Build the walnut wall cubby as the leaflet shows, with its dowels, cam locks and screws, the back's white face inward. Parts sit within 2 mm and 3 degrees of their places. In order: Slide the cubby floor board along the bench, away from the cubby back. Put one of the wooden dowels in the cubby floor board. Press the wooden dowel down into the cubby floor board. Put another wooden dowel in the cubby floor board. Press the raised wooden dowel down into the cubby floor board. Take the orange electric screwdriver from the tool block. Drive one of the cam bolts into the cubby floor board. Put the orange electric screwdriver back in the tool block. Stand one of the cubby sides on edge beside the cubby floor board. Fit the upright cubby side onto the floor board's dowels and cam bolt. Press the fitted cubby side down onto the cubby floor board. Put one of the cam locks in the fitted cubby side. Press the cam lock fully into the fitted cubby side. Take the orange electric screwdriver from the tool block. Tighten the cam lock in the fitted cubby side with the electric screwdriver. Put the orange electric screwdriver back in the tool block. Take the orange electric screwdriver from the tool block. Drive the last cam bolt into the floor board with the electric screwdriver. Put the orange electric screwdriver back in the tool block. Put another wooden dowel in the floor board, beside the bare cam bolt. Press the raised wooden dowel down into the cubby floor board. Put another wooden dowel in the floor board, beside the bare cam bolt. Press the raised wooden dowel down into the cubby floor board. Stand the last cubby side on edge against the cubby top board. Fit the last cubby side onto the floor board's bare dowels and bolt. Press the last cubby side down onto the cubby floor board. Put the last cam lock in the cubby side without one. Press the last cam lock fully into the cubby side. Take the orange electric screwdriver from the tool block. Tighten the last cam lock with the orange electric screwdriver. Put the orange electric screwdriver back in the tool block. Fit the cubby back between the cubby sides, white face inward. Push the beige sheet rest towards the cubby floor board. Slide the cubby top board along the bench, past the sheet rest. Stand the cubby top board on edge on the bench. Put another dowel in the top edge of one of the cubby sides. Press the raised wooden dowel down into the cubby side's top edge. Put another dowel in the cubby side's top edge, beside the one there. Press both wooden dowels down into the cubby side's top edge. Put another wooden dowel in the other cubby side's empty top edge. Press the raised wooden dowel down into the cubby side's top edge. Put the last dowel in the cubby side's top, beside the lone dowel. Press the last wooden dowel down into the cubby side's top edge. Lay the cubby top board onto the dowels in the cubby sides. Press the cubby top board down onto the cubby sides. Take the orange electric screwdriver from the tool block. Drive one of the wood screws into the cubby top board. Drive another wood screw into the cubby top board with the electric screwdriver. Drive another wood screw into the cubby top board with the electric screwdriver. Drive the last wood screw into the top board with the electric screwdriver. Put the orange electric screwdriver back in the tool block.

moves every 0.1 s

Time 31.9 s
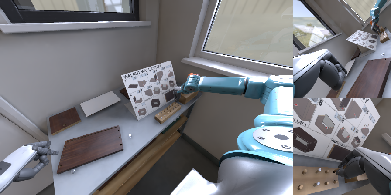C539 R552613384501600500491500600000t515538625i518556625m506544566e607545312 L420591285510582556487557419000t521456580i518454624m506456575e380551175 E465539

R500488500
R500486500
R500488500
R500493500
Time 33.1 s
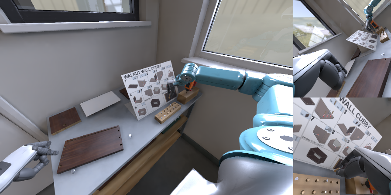C539 R536598379501600496471504596000t515538625i518556625m506544566e604546316 L420591285510582556487557419000t521456580i518454624m506456575e380551175 E465539

R450490484498482500500
R450496481498481501500e479508517
R451499480498481501500e479506516
R452500479499481501500
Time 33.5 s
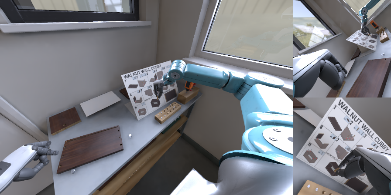C539 R515596371502600494446506584000t515538625i518556625m506544566e594550324 L420590285510582556487557419000t521456580i518454624m506456575e380551175 E465539

R453500477499481501500
R455500476500481501500
R456500475500481502500
R457500473501481502500
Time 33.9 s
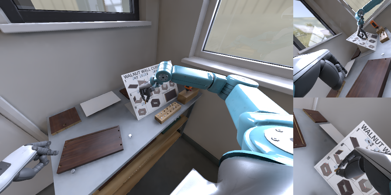C539 R496596361502600494425505566000t515538625i518556625m506544566e584554329 L420590285510582556487557419000t521456580i518454624m506456575e380551175 E465539

R458500472501481502500
R459500471501481502500
R460502470501481502500
R462504469502482502500e473506507
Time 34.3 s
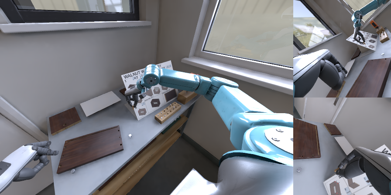C539 R479596349501600496410502543000t515538625i518556625m506544566e572558333 L420590285510582556487557419000t521456580i518454624m506456575e380551175 E465539

R464511468503482502500
R466518468503482503500
R469526469502483503500
R473528473502485502500
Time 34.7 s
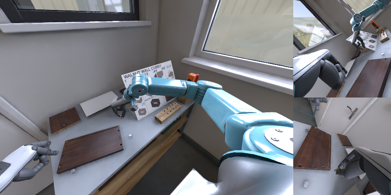C539 R464603335498600500402498518000t515538625i518556625m506544566e561563334 L421590285510582556487557419000t521456580i518454624m506456575e380551175 E465539

R482528481501490502500
R491524490501494501500
R497518496
R499511499
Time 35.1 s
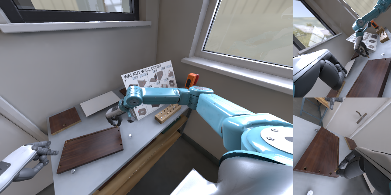C539 R459612330497600502400497507000t515538625i518556625m506544566e556568333 L421590285510582556487557419000t521456580i518454624m506456575e380551175 E465539

R500505500
hold
hold
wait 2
R501505500
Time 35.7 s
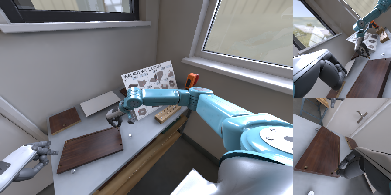C539 R459614330497600502400497507000t515538625i518556625m506544566e557569333 L420590285510582556487557419000t521456580i518454624m506456575e380551175 E465539

R501509500
R501510500
R501509500
R501506500
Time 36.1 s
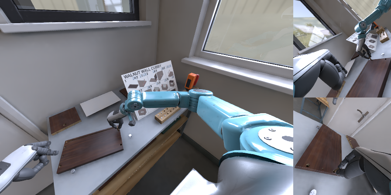C539 R459618330497600501400497508000t515538625i518556625m506544566e557571332 L421590285510582556487557419000t521456580i518454624m506456575e380551175 E465539

hold
hold
hold
hold
R500502500
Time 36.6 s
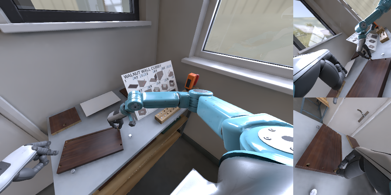C539 R459618330497600502400497508000t515540624i518553624m506544566e557571332 L420590285510582556487557419000t521456580i518454624m506456575e380551175 E465539

R500503500
R500504500
R500504500
R500503500
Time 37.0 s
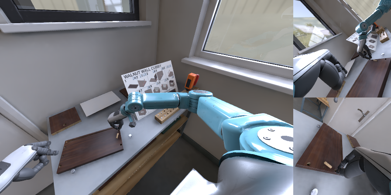C539 R459620330497600501400497508000t515541624i518552624m506544566e557572332 L421590285510582556487557419000t521456580i518454624m506456575e380551175 E465539

hold
hold
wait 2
R500491500
R500482500
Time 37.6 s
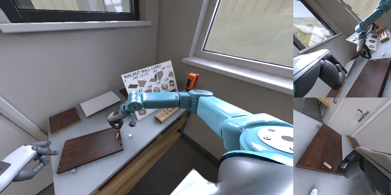C539 R459618330497600502400497508000t515541624i518552624m506544566e557571332 L421590285510582556487557419000t521456580i518454624m506456575e380551175 E465539

R500478500e500488505
R500482500e500489504
R500489500
hold
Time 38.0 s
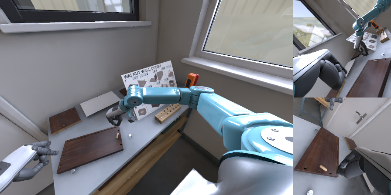C539 R459612330497600502400497508000t515541624i518552624m506544566e557567333 L420590285510582556487557419000t521456580i518454624m506456575e380551175 E465539

R500500500
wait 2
Rt500497501i499505502
Rt500482503i499521504m500500502
Rt498462502i498533504m500500505
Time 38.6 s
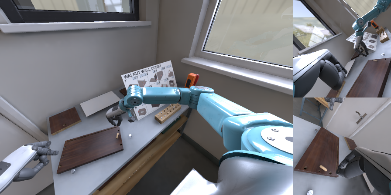C539 R459612330497600502400497508000t515539625i517555625m506544566e557567333 L420590285510582556487557419000t521456580i518454624m506456575e380551175 E465539

Rt500457499i498537500m500500505
Rt501469497i499531496m500500506
Rt501480496i500520495
Ri500511497
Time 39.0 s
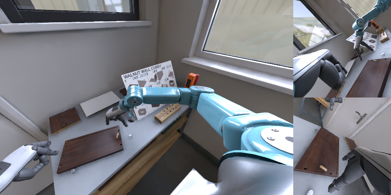C539 R459612330497600502400497508061t515495625i515599626m506543573e557567333 L420590285510582556487557419000t521456580i518454624m506456575e380551175 E465539

hold
hold
R499504495500498500500t500506501i500496501
R498508489499495499500t500512501i500489501
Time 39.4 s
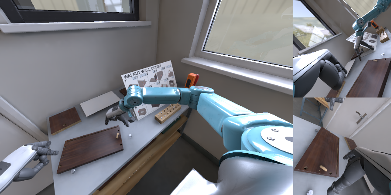C539 R459612329497600501400497507069t515489623i515603625m506544574e557568333 L420590285510582556487557419000t521456580i518454624m506456575e380551175 E465539

R498514486499494498500t500514500i500487501
R498517487499494497500t500512496i500491498
R499518491t500511490i500491490
R500516496t500512484i500488482
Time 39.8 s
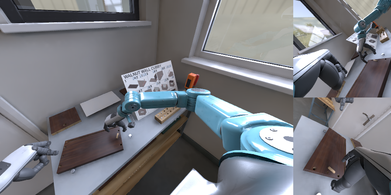C539 R459619324500600500400500499043t516507620i516587623m506544574e555570332 L420590285510582556487557419000t521456580i518454624m506456575e380551175 E465539

R501512500t501510487i501490485
R500508500t501511492i501491492
Rt501510497i501490498
R500501500t501511499i501489500
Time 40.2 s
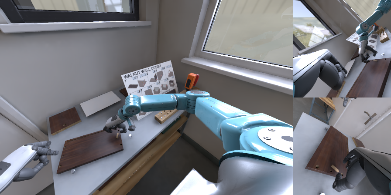C539 R459623324500600500400500499022t517521607i517573608m506544574e555572332 L420590285510582556487557419000t521456580i518454624m506456575e380551175 E465539

Rt500502499i500499499
Rt500501499i500499499m500500498
Rt500497500i501496500m499500500
Rt500502500i500495500m500500501
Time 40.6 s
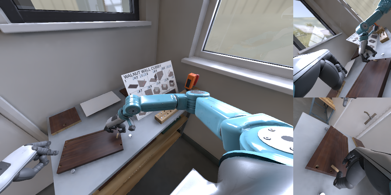C539 R459622324500600500400500499016t517525606i517568607m506544573e555572332 L420590285510582556487557419000t521456580i518454624m506456575e380551175 E465539

Rt500504500i500496500m500500501
hold
Rt500504500i500499500
Rt500499500i500499500
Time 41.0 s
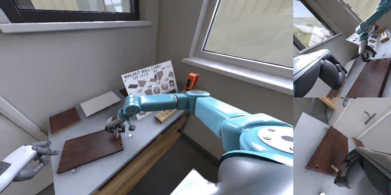C539 R459622324500600500400500499010t517529607i518564608m506543574e555572332 L420590285510582556487557419000t521456580i518454624m506456575e380551175 E465539

R500501500t500501499i500496499m500500499
R501505498500502500500t500499500i500499500m500501500
R503509497500503500500t500502499i500498499m500500499
R503510497500503500500t501501500i500502500m500500501
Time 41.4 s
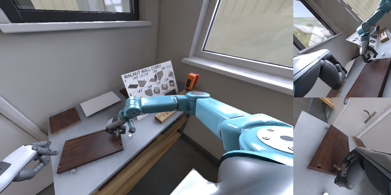C539 R459625323500600500400500502009t517529606i518562607m506544573e555573331 L420590285510582556487557419000t521456580i518454624m506456575e380551175 E465539

R502509498
R501508499i500501501
R500506500
hold
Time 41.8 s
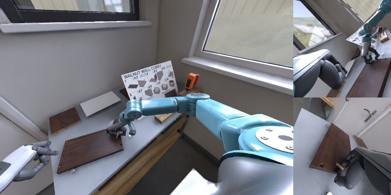C539 R460627323500600500400500503008t518530606i518563607m506543574e556575330 L420590285510582557487557419000t521456580i518454624m506456575e380551175 E465539

hold
hold
Rt499505500i500496500
hold
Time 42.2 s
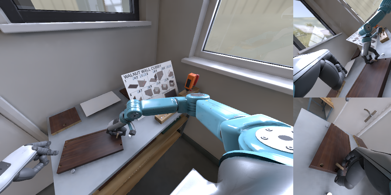C539 R460627323500600500400500503005t517532606i518561607m506543574e556575330 L420590285510582556487557419000t521456580i518454624m506456575e380551175 E465539

Rt500504500i500496500
R501502500t500502500i500496500
Ri500496501
Rt500502500i500496501
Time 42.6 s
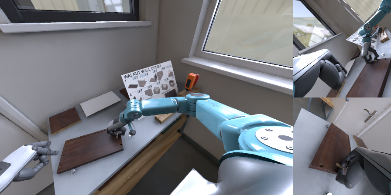C539 R459627323499600500400499503000t517535606i518557608m506543574e556575330 L420590285510582557487557419000t521456580i518454624m506456575e380551175 E465539

Rt500502500i500496500
Rt500503500i500495500
Rt500499500i500499500
Rt500501499i500499499m500500499
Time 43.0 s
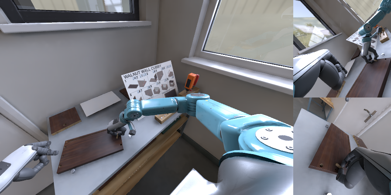C539 R459627323499600500400499503000t517536607i519555608m506543574e556575330 L420590285510582557487557419000t521456580i518454624m506456575e380551175 E465539

Rt501502498i501498498m500500497
hold
Rt501503499i501497500m500500497
Ri500497500m500500497
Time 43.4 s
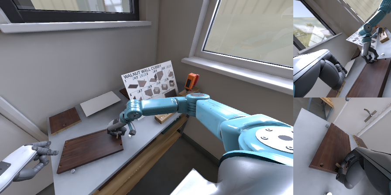C539 R460627323500600500400500503000t518537606i520555607m506544571e556575330 L420590285510582556487557419000t521456580i518454624m506456575e380551175 E465539

Rm500500497
Ri500497499m500500497
hold
R501501500m500500497
R501497500
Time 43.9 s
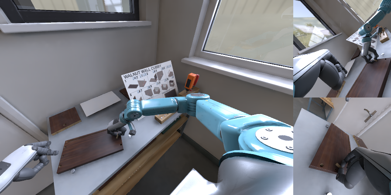C539 R460627323500600500400500503000t518537606i519554607m506544567e556575330 L420590285510582557487557419000t521456580i518454624m506456575e380551175 E465539

R501494500
R500492500t500503499m500501498
R500493500
R500493500
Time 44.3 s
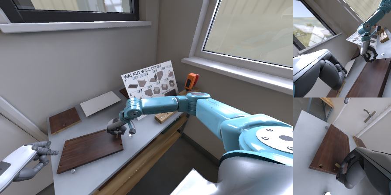C539 R460625323500600500400500503000t518537606i519554608m506544564e556574331 L420590285510582557487557419000t521456580i518454624m506456575e380551175 E465539

R500495500
hold
hold
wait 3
Lt500499508i499488504
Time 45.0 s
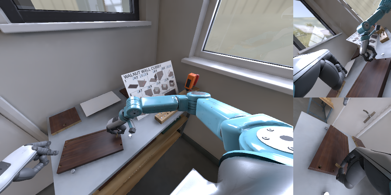C539 R460623323500600500400500503000t518537606i519554608m506545564e556573331 L420590285510582556487557419000t521456580i517454624m506456575e380551175 E465539

Lt498510531i497470505
Lt495535543i496452502
Lt495554532i499454498
Lt496546513
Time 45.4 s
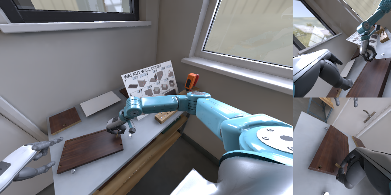C539 R460623323500600500400500503000t518537606i519554608m506545564e556573331 L420590285510582556487557419051t516497626i515405627m506456575e380551175 E465539

Lt499524500i501484496
Lt499509498
hold
hold
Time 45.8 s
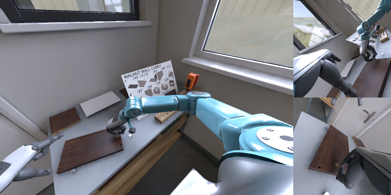C539 R460623323500600500400500503000t518537606i519554608m506545564e556573331 L420590285510582556487557419071t515512623i515394624m506456575e380551175 E465539

R500490500 L499500509501500500500t500497501i500503501
R500480500500501500500 L499500520502501500500t500491501i500509502
R498472498498503501500 L506500531506505499500t500489501i500511501
R497469494495504502500e499487505 L515500536510509498500t500488500i500512500
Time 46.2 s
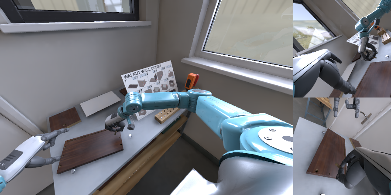C539 R460616322499600499400499505000t518537606i519554608m506545564e556571332 L421590293512580559485561422059t515503625i515403626m506456575e379554182 E465539

R495474489490507503500 L522500536512511497500t500489500i500511500
R493483485487510503500 L526500531513512496500t500488500i500512500
R492489483486511504500 L531501516514512496500t500487500i500513500
R492489483486511504500 L533501498514511496500t500488500i500512500
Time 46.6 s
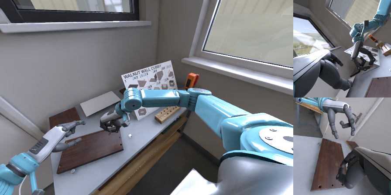C540 R456607315493598481402496520000t518537606i519554608m506545564e555570332 L434590305529565570475576440033t515487625i515421625m506456575e383570192 E465539

R493489483486511504500 L530500478511508497500t500490500i500512500
R493489484486511504500 L526500466508506498500t500491500i500512500
R493489483485511505500 L520500468505504498500t500491500i500511500
R493489483485511505500 L514501478503503499500t500490500i500505500
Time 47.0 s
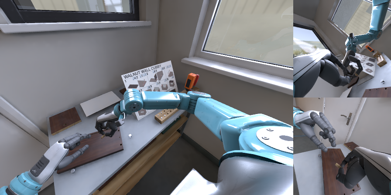C539 R453602307482591462407496536000t518537606i519554608m506545564e555573331 L445590293536556574473583450015t515476625i515435626m506456575e390582182 E465539

R493490484486510504500 L507500489t500496499i500505499
R493491485488509503500 Lt502481494i503521493m500500497
R495493488491508503500 L500500500t500498500i500501500m500500499
R497495492494506502500 Lt501488497i502509497m500500499
